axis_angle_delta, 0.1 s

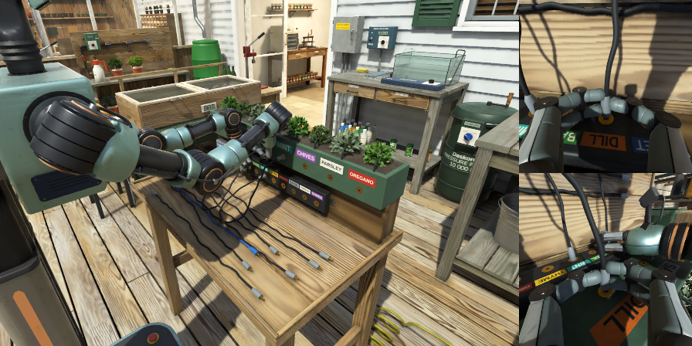R 664 34 172, 15 63 -76, -2 77 64, 5, tips 0 -13 130, 12 8 131, -12 10 131. L 663 137 50, 13 -10 -99, 3 99 -10, 5, tips 0 12 130, 12 -8 131, -12 -10 132. Base. Camera 13 -790 629, 55 69 -47, 77 -63 -3

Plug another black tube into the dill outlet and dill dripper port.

right position: 0.6 0.0 0.0; rotation: 0.03 -0.80 -0.61 0.3; gripper: 0.0; thumb: 0.0 2.3 -1.7; index: 0.0 -2.0 -1.3; middle: 0.0 -2.0 -1.3
left position: 0.7 0.1 0.0; rotation: 0.06 -0.99 0.09 0.3; gripper: 0.0; thumb: 0.0 -2.4 -1.9; index: 0.0 1.9 -1.4; middle: 0.0 2.2 -1.5
base: 0.0 0.0 0.0
